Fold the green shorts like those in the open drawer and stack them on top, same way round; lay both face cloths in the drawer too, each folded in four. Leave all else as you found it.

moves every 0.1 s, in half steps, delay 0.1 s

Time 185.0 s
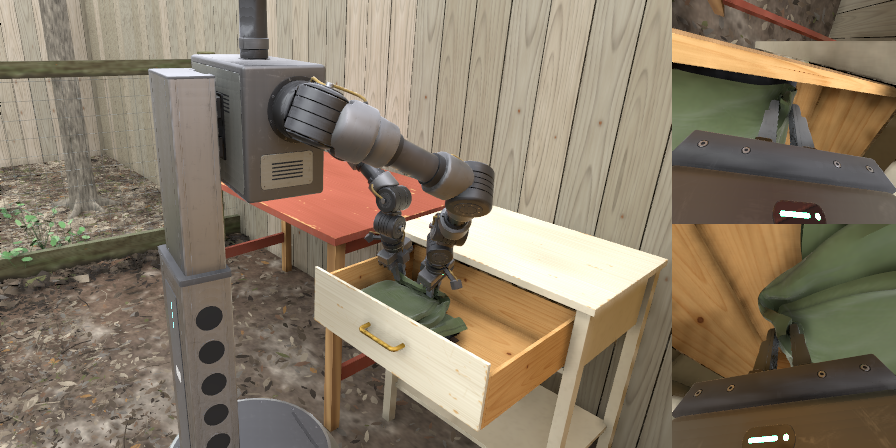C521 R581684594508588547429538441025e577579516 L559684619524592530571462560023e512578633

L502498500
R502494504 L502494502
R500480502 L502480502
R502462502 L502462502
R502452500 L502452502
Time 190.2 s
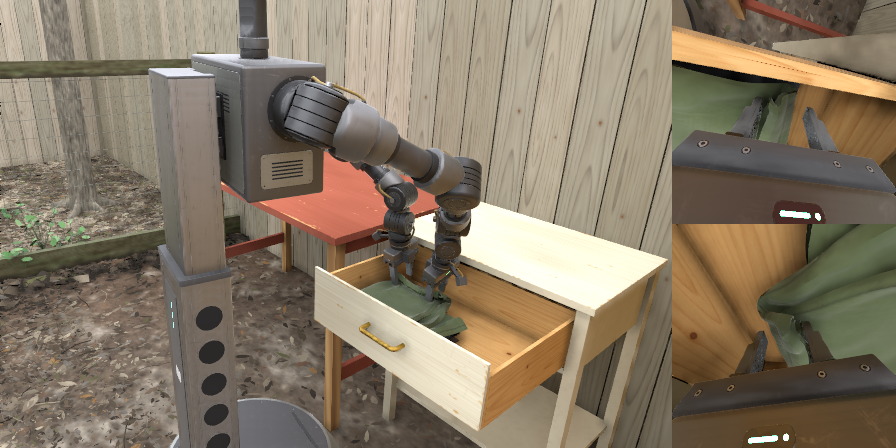C521 R582687595499594535426522437042e573579526 L561687620514597518575478563049e512578631

R500506498500500500465 L498508498502500500460
R498506500 L498506498500500500470
R498506498
L498504500
hold
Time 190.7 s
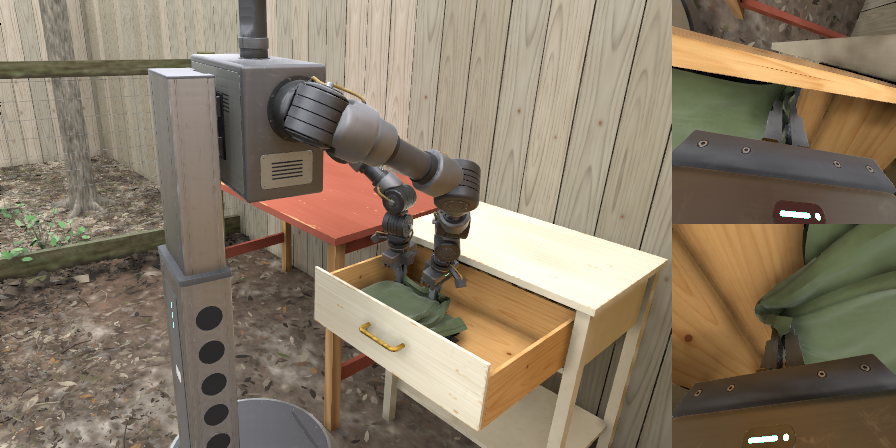C521 R582688595498594535426523437006e572580526 L561689620515597519575477563007e512579630

hold
hold
R498482494496502500500 L494478496498500502500
R493460488494502500500e523462490 L489456493496500504500
R489444487494502502500e531448488 L487442491496500506500
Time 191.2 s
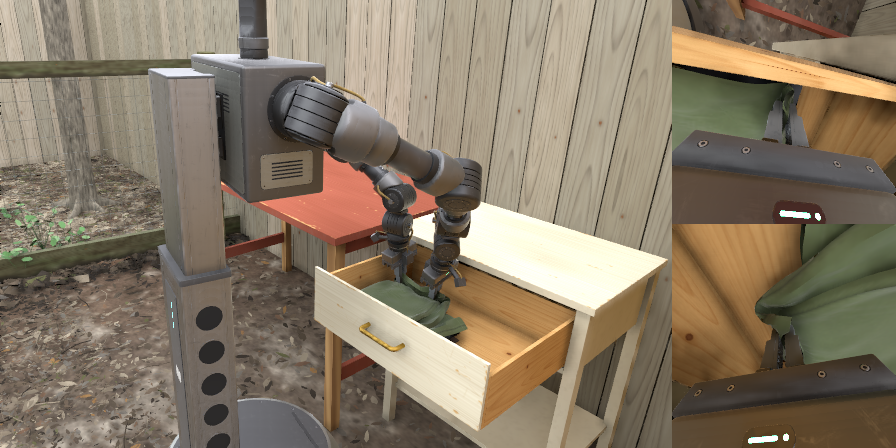C521 R582686594499594534425522437005e573580526 L560686619514597518575478563007e512579631

R487444487494500502500 L485442489496500506500
R487444487492500503500 L485442487496500506500
R489446487 L487446491496500504500
R491464493496500502500 L492466495
L496486498
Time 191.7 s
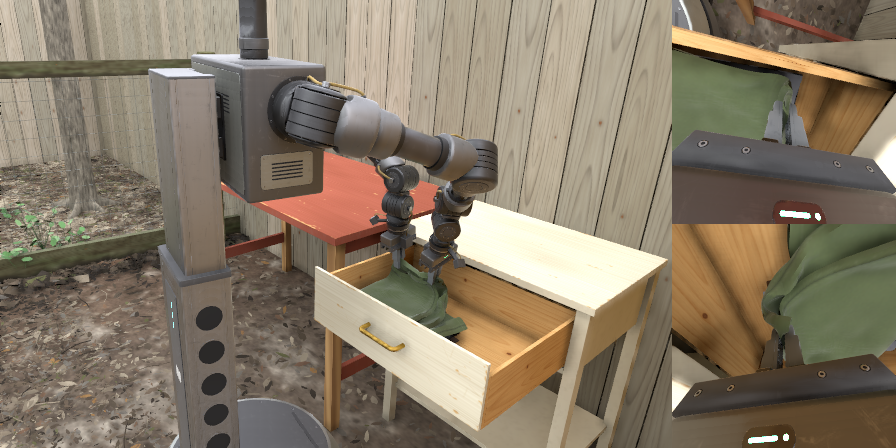C521 R579673591498595530425518437005e580568522 L557673616510598515576482563007e514569639

hold
hold
L500500500
hold
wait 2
L500502500
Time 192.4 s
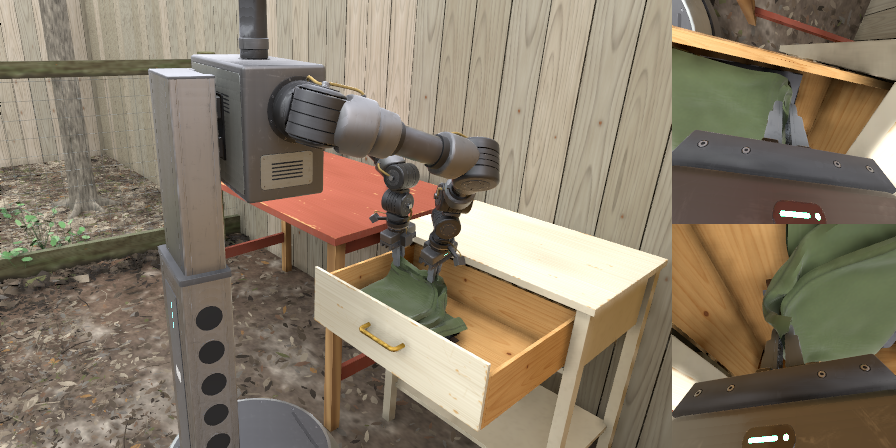C521 R579672591497595530425517437005e580567522 L557672616510598515576483563007e514568640

hold
hold
hold
R475466480496502502500 L475466480496498504500
R451434459492502507500 L451434457495498508500
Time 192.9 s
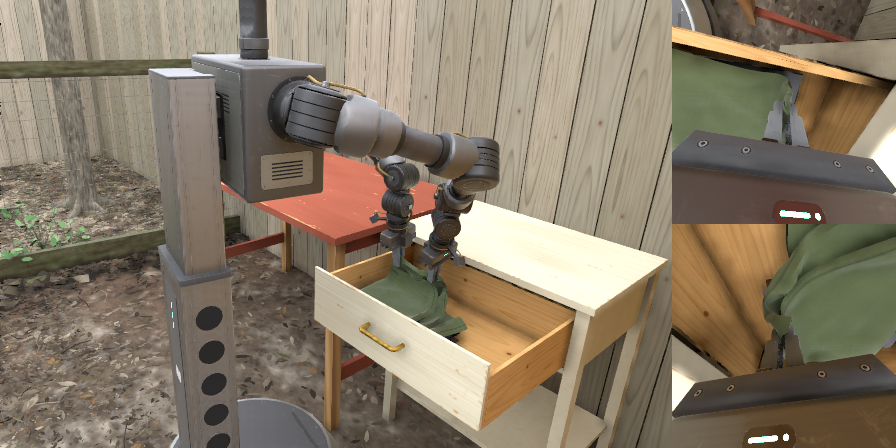C521 R578672591497596529424517437005e580567522 L557672616510598515576483563007e514568639

R436410446491500509500 L436410444493500511500
R432412443491498511500e525436462 L434410442493500511500e509444513
R432412445491500511500e522436466 L434412444491500511500e511428511
R434414446491500511500e518438471 L434414444491500513500e518416495
R434420446489500511500e512444477 L432420445491500513500e516426493
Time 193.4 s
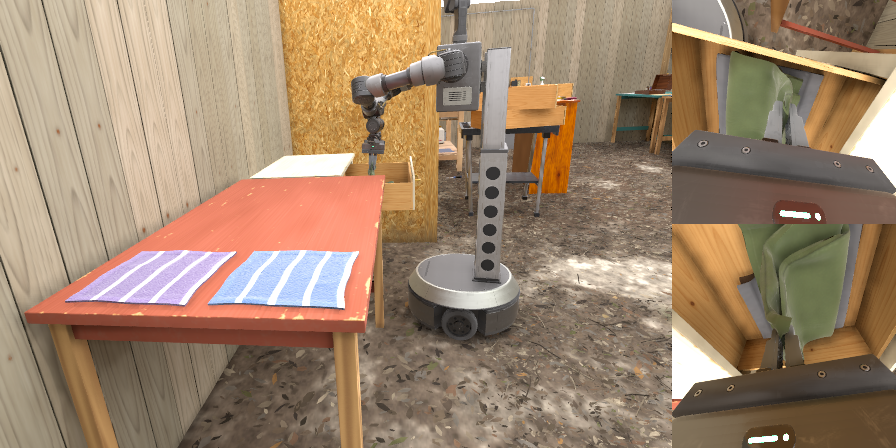C518 R546600801489597478599508486005e578502862 L541600769492600496401492513006e529504721

R585426488500500484500e505446517 L587426487498500483500e499430514
R587430487501500483500 L587432487498500483500e500438510
R587430487501500483500 L585432486498500483500e501442506
R584432487502498481500e501470506 L587432487499500482500e501456506
R581438487501498483500e502456501 L584438487499500482500e498476499
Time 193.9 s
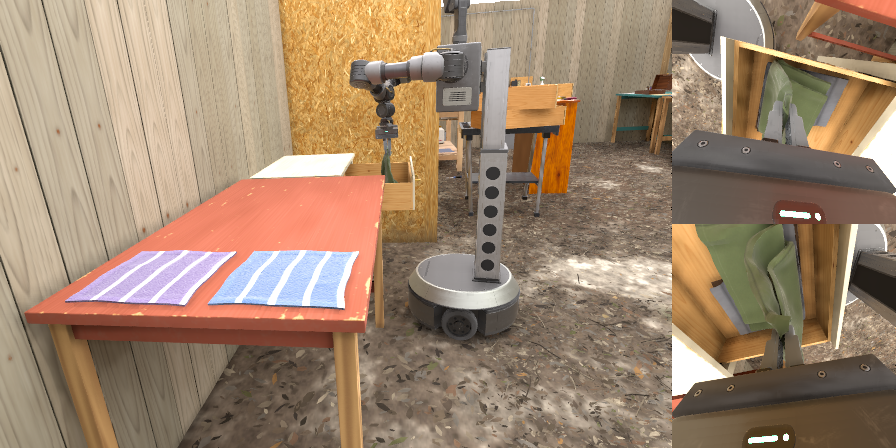C518 R566582798501598478599496486005e580489866 L562583765504600495401504513006e528488724

R566474491501500486500 L569472490498500486500e502496507
R549514493500500490500 L552514492497500490500e507522513
R536538493499500492500 L538538494498500493500e508536516
R528542497 L527542498e507540513
R496548502499500502500 L493546502500500503500e503536502
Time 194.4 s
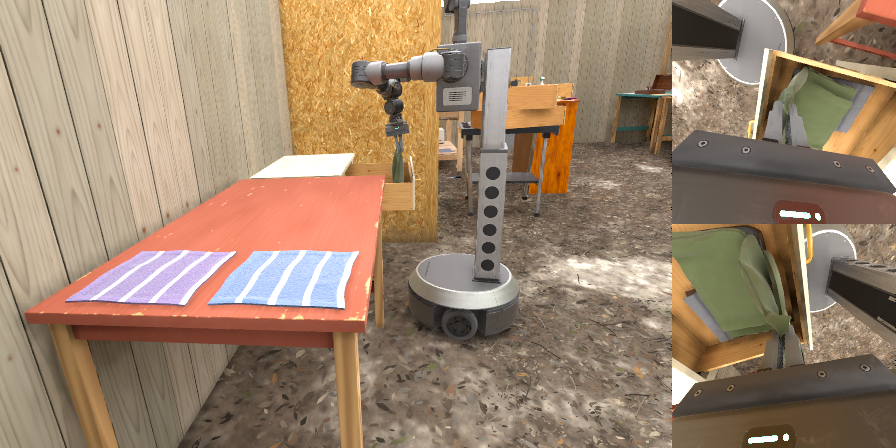C518 R580581796510597478598487486005e580487866 L576581763513599494402513513006e529488726

R461552505498500509500 L461552505501500508500e501528498
R435556508500500513500 L437556506501500511500
R431558510499500514500 L430558508500500513500
R433556508499500514500 L430556508502500514500
R434556509499500514500 L433556508500500516500e502536494
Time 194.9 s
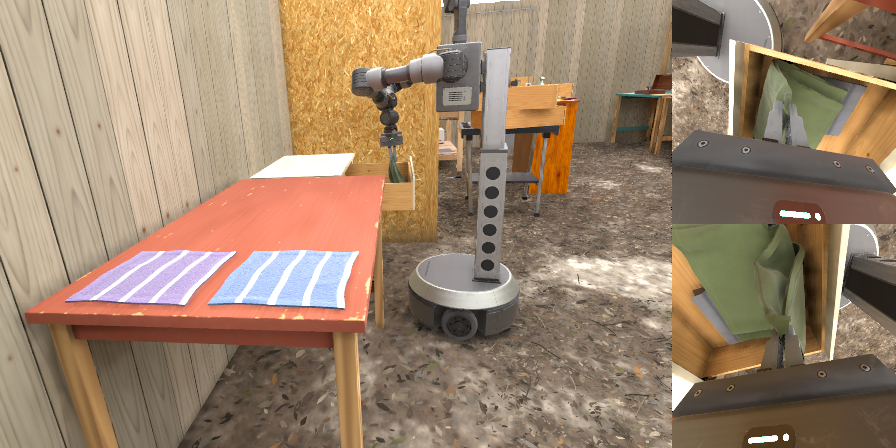C518 R569595798503597477599494486005e580497866 L565595765505600494401506513006e530496726

R433554508500500516500 L433554508500500516500e503542492
R433556508500502516500 L433556508500500516500e505536497
R431556510499502514500 L430556508502500514500e506530499
R433556511499500514500 L431556510503500512500
R434554509499500514500 L434556509503500512500
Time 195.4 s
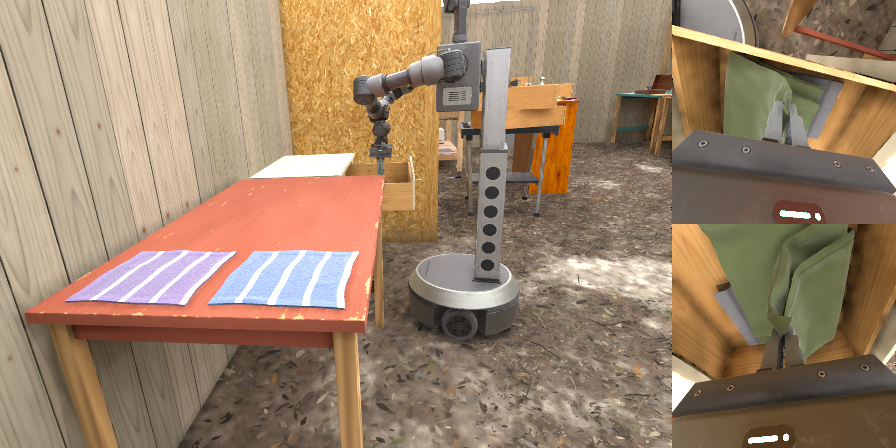C518 R552609800491597477599505486005e581507863 L548609767493600495401494513006e531505726

R433554508499500514500 L434554509502500514500
R433556508497500513500e499534479 L434554509502500514500
R434554509497500513500e497534475 L434554509503500512500
R436550511500500513500e493534469 L437550509503500510500e514542498
R437544509501500511500e492532465 L438544507503500510500e515542497
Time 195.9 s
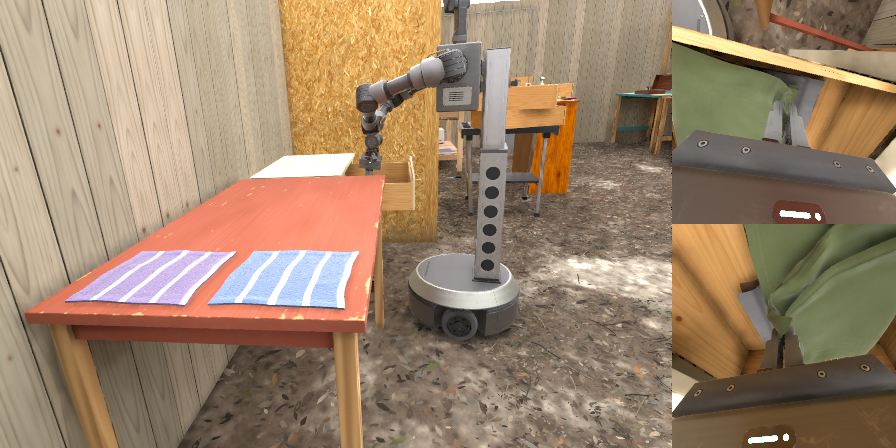C518 R536623802481595475598516486005e580517858 L532623770484599496402484513006e534513727

R438540507501500508500 L438542507503500510500
R441538507501500508500 L441540507503500510500
R451534507 L450534509e521538506
R459526506 L459526506e518534506
R476514504 L476516501
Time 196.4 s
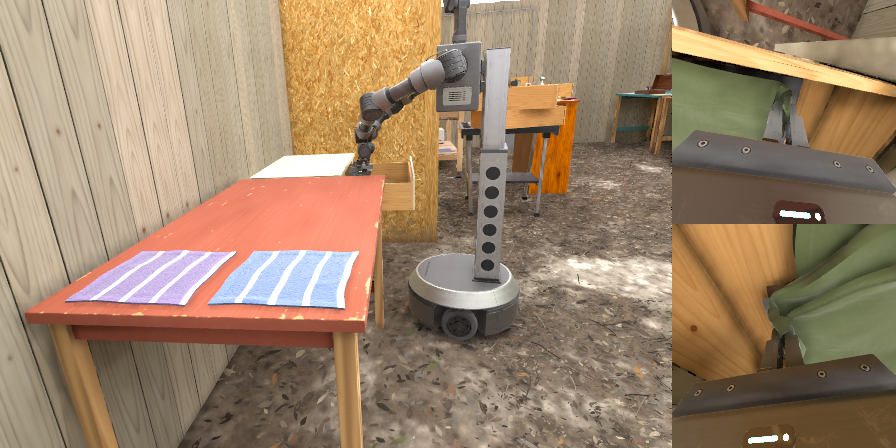C518 R522632804476594476597521487005e578524848 L518632772478598497403479513006e538523727

hold
R499500502500500503500
L500498500499500502500
hold
hold
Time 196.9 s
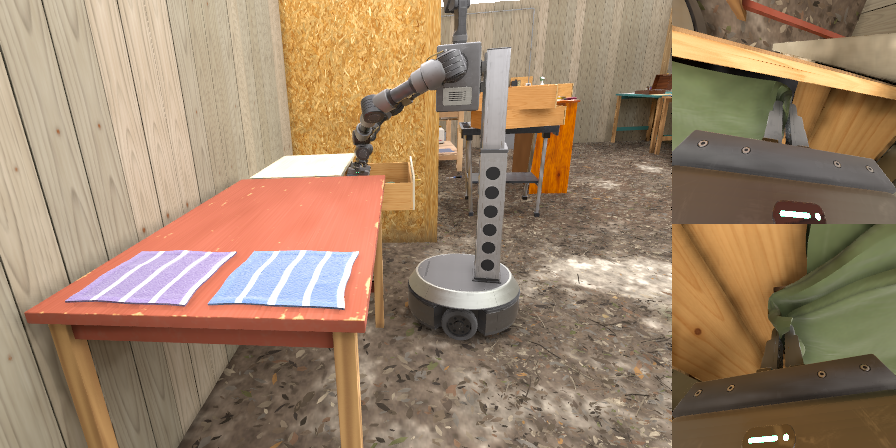C518 R520634804475594476597522487005e577526845 L516633772478597497403478513006e539525728

hold
hold
R520464498502502497500 L522464497501500498500
R541430494504502495500 L542430495501500496500
R552404492505500494500e500428558 L553406494499500494500
R557406492503500492500e500426551 L557408492498500493500
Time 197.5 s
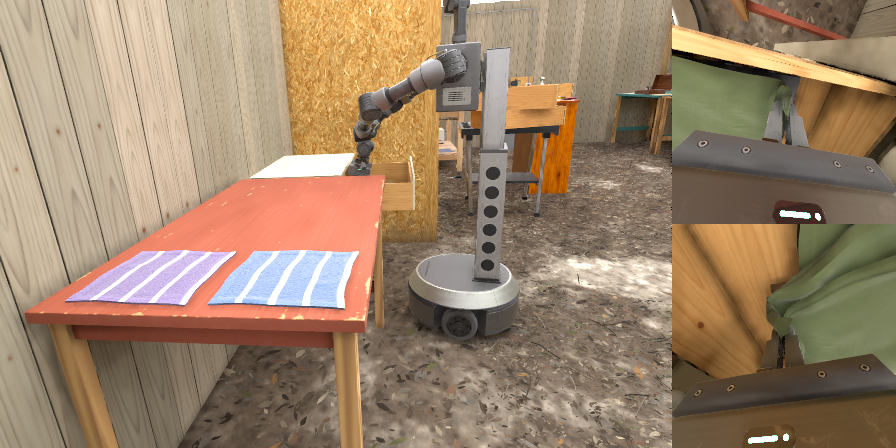C518 R523627804476594477597521486005e577521850 L519627771479598498403479513006e536521725

R562408493501500488500 L565410492497500490500
R571414490501500483500 L571412490498500486500
R575416488502500481500 L577414489498500483500e480444490
R577414489502500481500 L575414488496500482500e484430500
R577414489502500481500 L578414488496500482500e488422506
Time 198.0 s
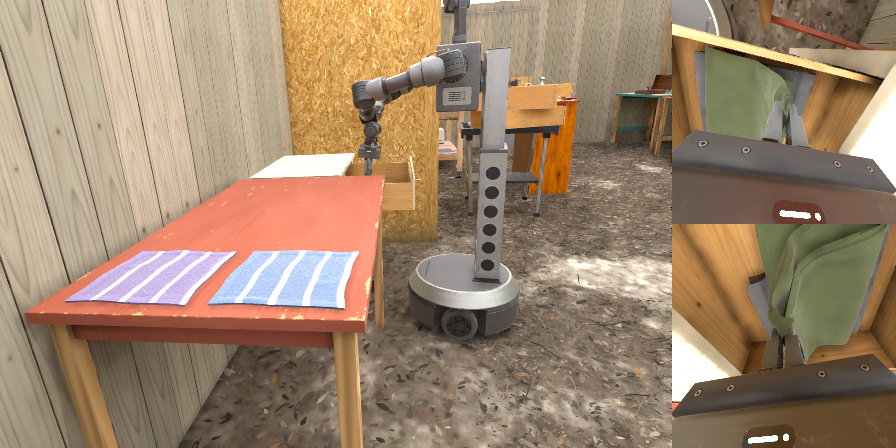C518 R539606802486597479598511486005e578505860 L535606769487599497402488513006e529507720

R577414489500500480500 L579414491498500480500e493416512
R577424489502500481500 L580424489498500480500e495434506
R576434491503500480500 L578434488498500480500e495452496
R577440489503500480500 L578440488500500480500e495460496
R575440488503498480500 L577440489500500480500e497446500
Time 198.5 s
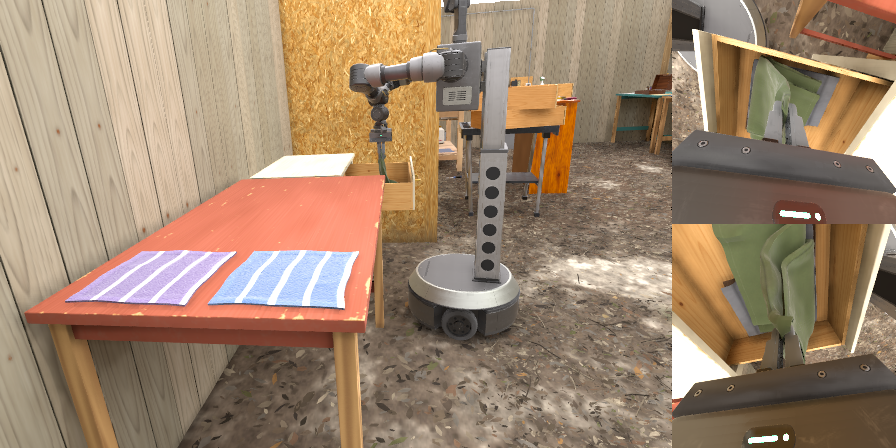C518 R557586800500598481599497486005e578492864 L554587767502600496401502513006e527491722

R575438488505498481500e496472499 L577438489500500480500e502448501
R576444491505498481500 L579442491499500482500
R569456493505500481500e494460488 L573456491499500482500
R562472493504500482500e493464487 L562472493500500484500
R556480490502500484500e495480491 L557482492500500484500
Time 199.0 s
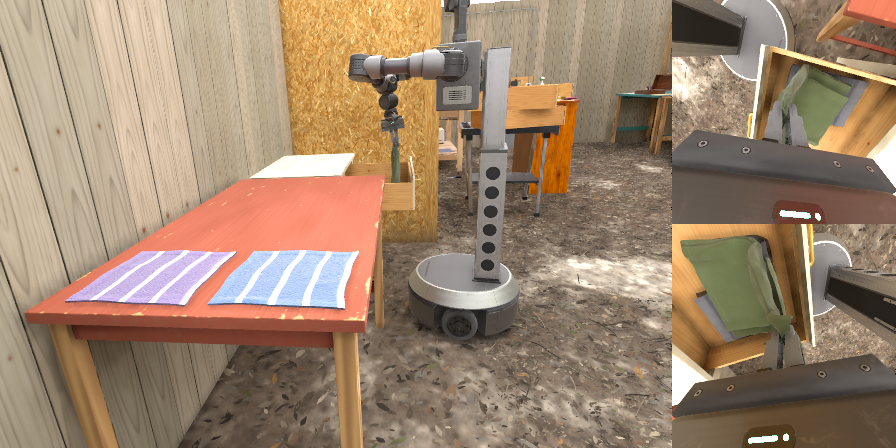C518 R575573797514598484598483486005e578483863 L572573764516599496402517513006e527481722

R555482492500498484500e500490497 L556482493500500484500
R556482493500498484500 L560482491500500484500
R553484494501500486500 L555482495498500486500
R535488494 L537488496500500490500
R514496498501500496500 L515496497499500494500
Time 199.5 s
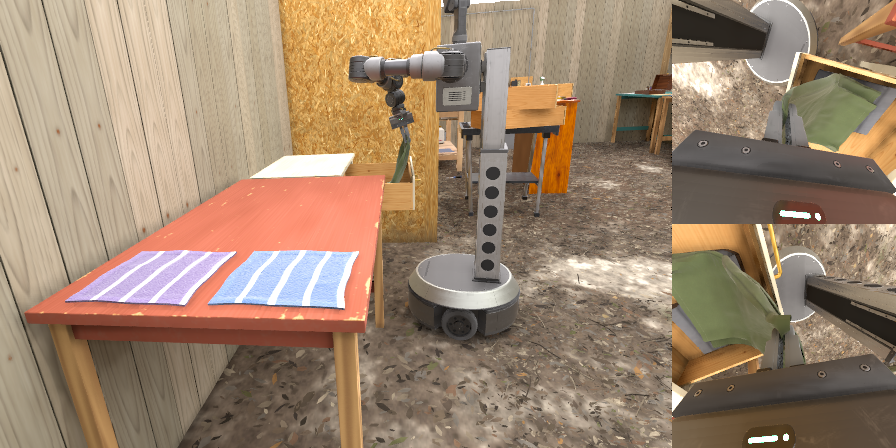C518 R589568796527595485595472486005e577479862 L586569763528596496405528513006e527483722

hold
R500500500500500497500
hold
hold
hold
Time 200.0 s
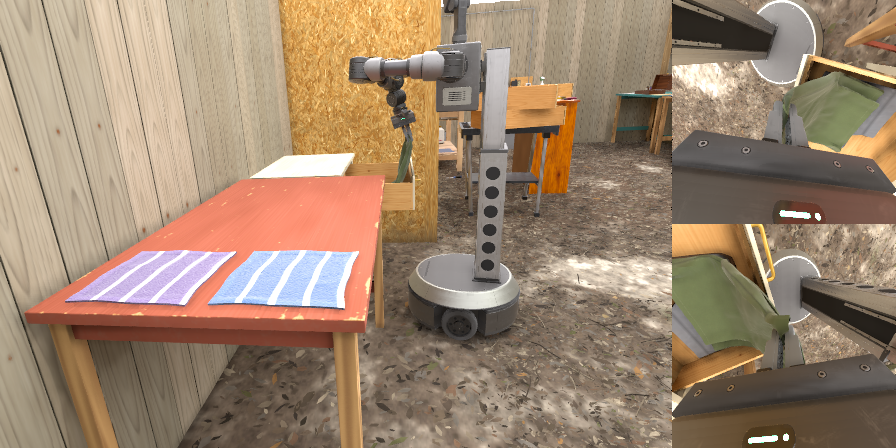C518 R591568795529595486594469486005e577479862 L588568762530595496406530513006e527484722

hold
hold
R500500500
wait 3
R490520500498500506500 L489518501501500506500
R480540500494500513500 L478540503499500512500
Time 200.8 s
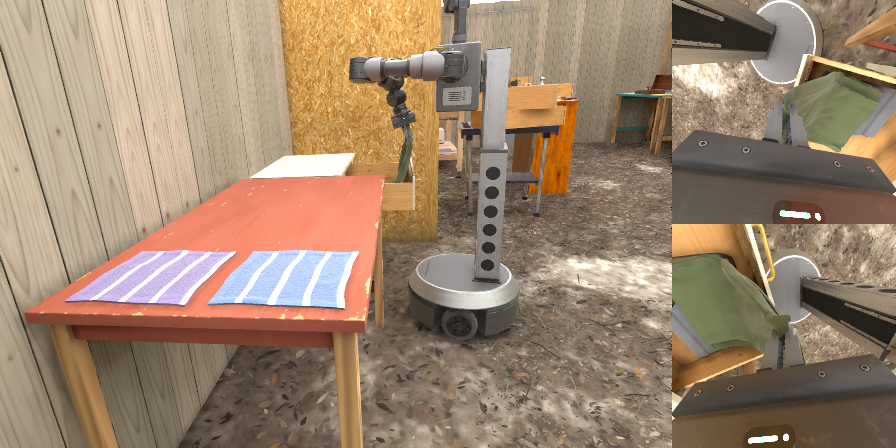C518 R591568795528595486594470486005e577479862 L588568762530595496406530513006e527484722

R475552503492502517500 L472552503499500514500
R473554505491502518500 L472552503499502517500
R473552505491502518500 L472550503499502517500
R472552501494502518500 L470552502499500517500e511520521
R459552503496502518500 L458554502500500516500e507518513
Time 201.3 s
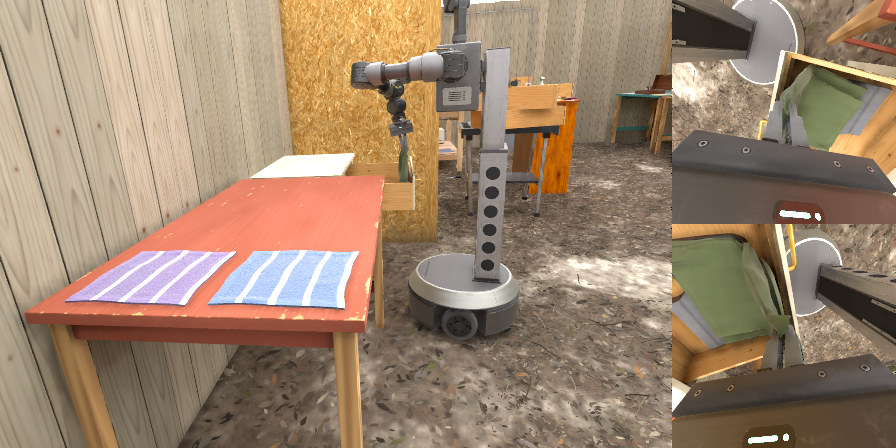C518 R584581796515597479598482487005e580490866 L581581763517598495403518514006e529489727

R448556505498500516500 L445554505500500516500e502520501
R438556507499500514500 L435554508502500514500
R437556509499500514500 L435556508502500514500
R437556509500500516500 L435556508500500516500
R437556509499500517500e505534497 L435556508500500516500
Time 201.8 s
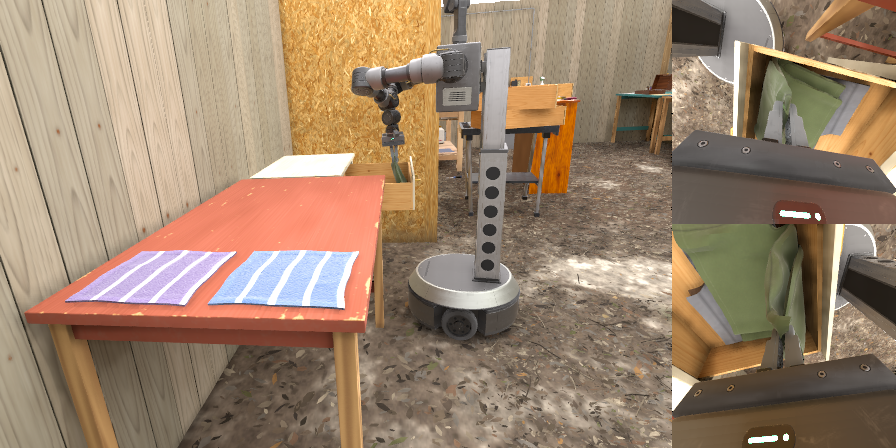C518 R571595797503597477599494487005e582501867 L567595765505600495401506514006e530495727

R438554507499502517500 L435556508500500516500
R437554509498502516500 L435556508502500514500
R438556507499500514500 L438556507502500514500
R435556508499500514500 L437556509502500514500
R435556508499500514500 L437556509502500514500e509528505
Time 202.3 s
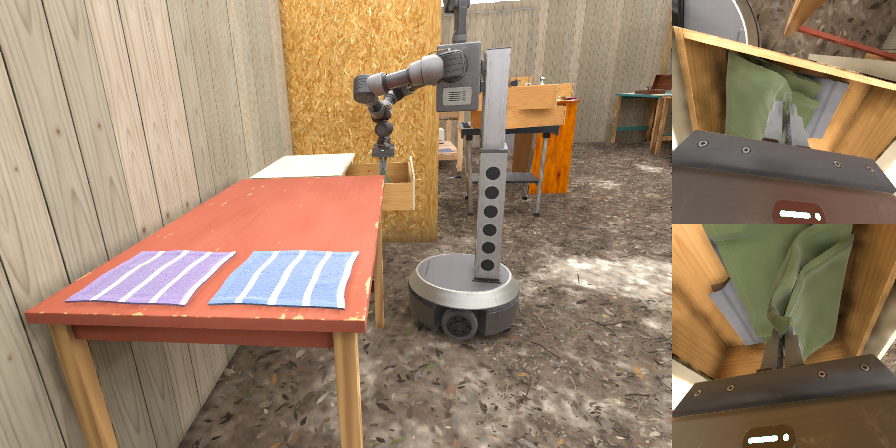C518 R556609799491597476599506487005e583510866 L551609767494600496401494514006e531503727

R437554509499500514500 L437554509503500512500e509530505
R437554509499500514500 L437554509503500512500e509544495
R437554509497500513500 L438554507503500512500e510554490
R439548506499500512500 L439550506503500512500e512550491
R441544507500500510500 L441544507501500511500e513548490
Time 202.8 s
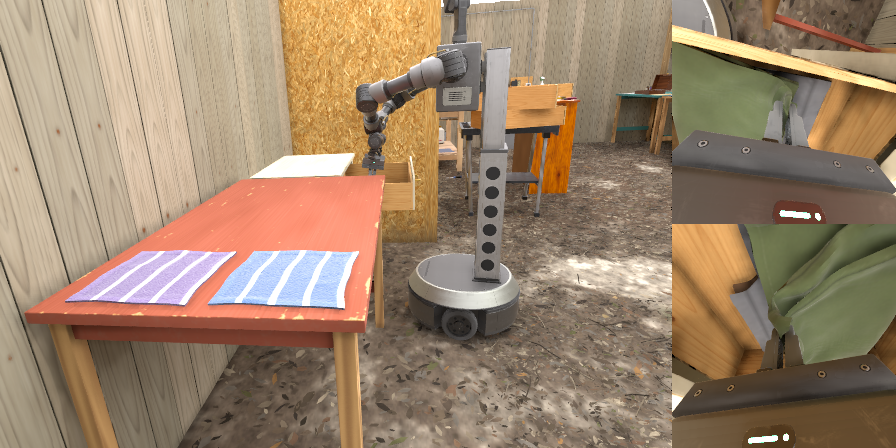C518 R540623802481595475598516487005e583519861 L536622769484599497402484514006e533513726

R442540506503500510500 L443542508503500510500
R444538510501500508500 L445540508501500508500
R452534506501500506500 L452534506
R462526506 L462526506e516530500
R480516502 L479514504
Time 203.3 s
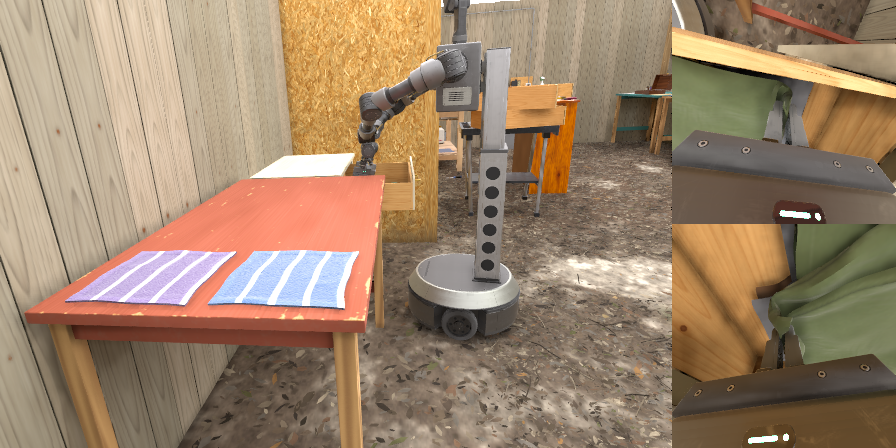C518 R527632803476594475597521487005e581526852 L523632771478598498403479514006e537522727

hold
hold
R500498500500500503500
hold
L498500499500500503500
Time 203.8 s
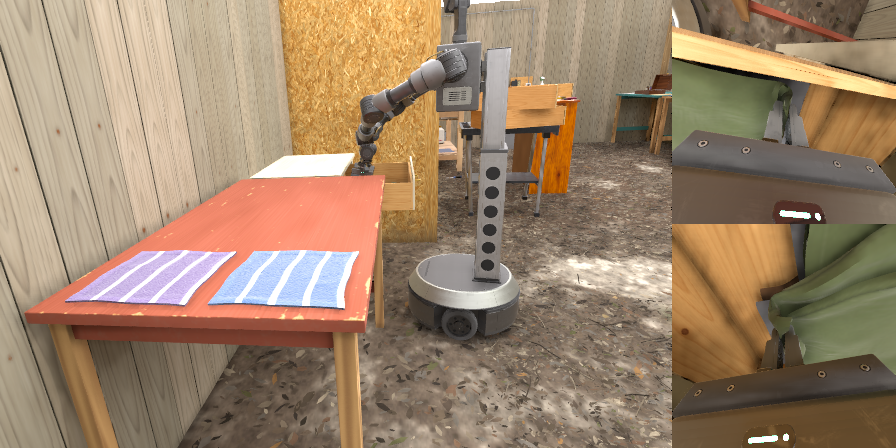C518 R525634803475594475597522487005e580528849 L521633771478598498403478514006e538525726

hold
hold
hold
R499500502500500500525 L500500500500500500524
R498500503502502501529 L499502502500500500528
R495500503502502504500 L496502502500498503500
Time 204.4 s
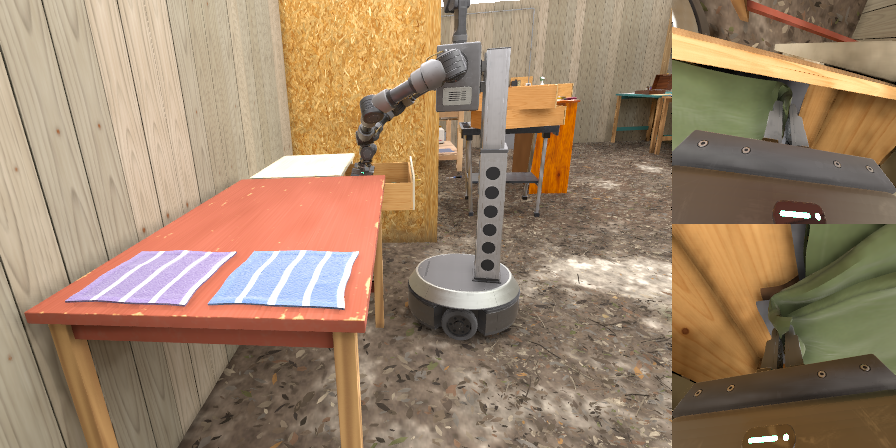C518 R525634804475594475597522487010e580528849 L521633771477597498404478514006e538525726

R492500501501500508500 L493500502502500507500
R489500501501500508500 L489498501501500508500
R488500503501500508500 L487498500501500508500
R486498502501500508500 L488498503501500508500
R488498503501500508495 L486498502501500508496
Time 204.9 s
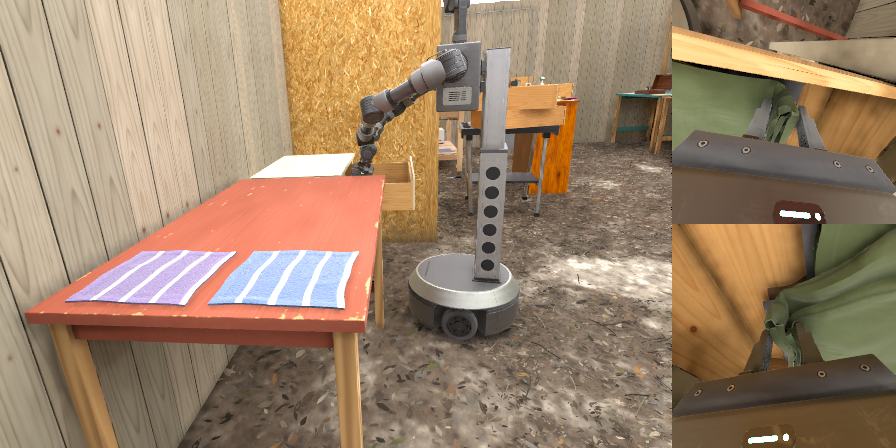C518 R523634804470592477595527487034e581528850 L519634771473596499405473513034e539526726

R484498500501500508500 L485498503501500508500
R482498504501500508500 L483498502503500510495
R480498502501500511500 L480498502501500511500
R480492502503500510500e497494500 L480492502500500510500
R487468500501500506500e493476512 L488468503501500506500
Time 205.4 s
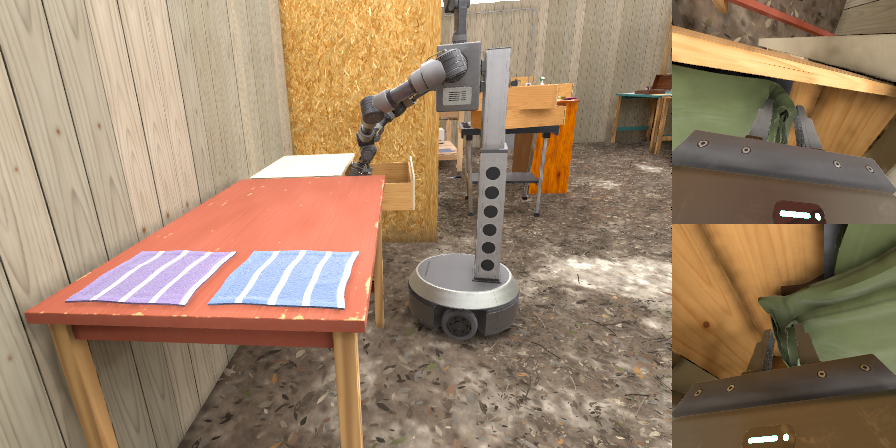C518 R519633805463590477593535487029e582529850 L515633772465594500407465513029e539526726

R497440500500500503511e492458527 L497442500502500501511
R518420506502502497500e497442543 L514420496501500496500
R538414510506502489500e497430546 L535414492499500492500
R549410513508502486500e497426543 L544412489499500489500
R551412512508502486500e497428536 L546412490500500487500
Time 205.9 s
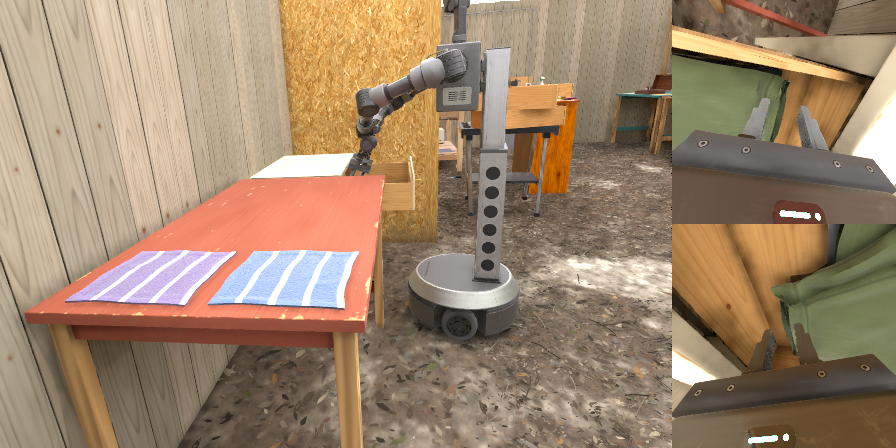C518 R520619806463591480593535487029e580519857 L516619771465594500407465513040e533516723

R550412514508504486500e496430528 L546412490500500487500
R549410516508504486521e496428522 L544410489500500487510
R550406524508504483500e499420524 L544406489500502484500e482422491
R551402532508502481500 L543402491500500484500e484400495
R549400541508502481500 L543400491499500482500e488388496
